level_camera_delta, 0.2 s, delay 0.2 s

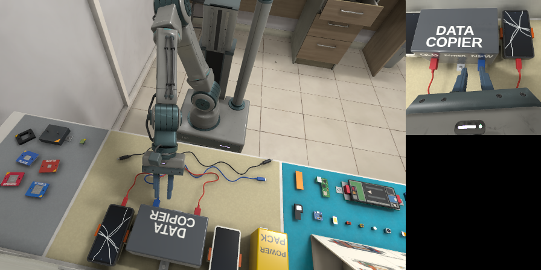R -77 623 220, -4 78 -62, -100 0 6, 25. Base. Camera 700, 5 82 57, 100 -6 0

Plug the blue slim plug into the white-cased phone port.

R560489522500463500500 B500500500
